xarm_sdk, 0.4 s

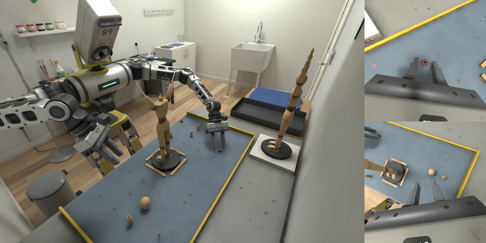R 457 -245 242, 41 28 -87, 57 -82 0, 28. L 620 207 38, 47 -47 -74, -71 -70 -1, 33. Base. Camera 867 -454 643, -49 68 -55, 82 58 -2
right.set_servo_cartesian([457.2, -245.1, 241.7, -179.9, -29.8, 34.6])
right.set_gripper_position(217)
left.set_servo_cartesian([619.6, 206.6, 37.9, -179.6, -41.9, -45.6])
left.set_gripper_position(255)
base.move(0.0, 0.0, 0.0)

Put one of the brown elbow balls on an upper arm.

right.set_servo_cartesian([457.1, -245.0, 241.9, -179.9, -29.8, 34.7])
left.set_servo_cartesian([626.5, 199.9, 26.3, -179.5, -41.9, -45.6])
base.move(0.2, 0.0, 0.0)
